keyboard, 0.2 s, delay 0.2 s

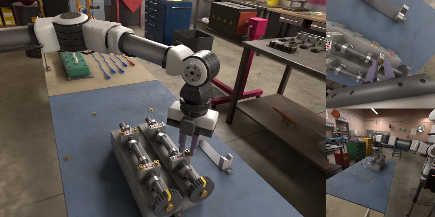R 87 400 457, -1 100 0, 92 1 -39, 17. Base. Camera 530, 3 52 85, 100 -6 0

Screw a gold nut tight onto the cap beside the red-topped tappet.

> r1 q24
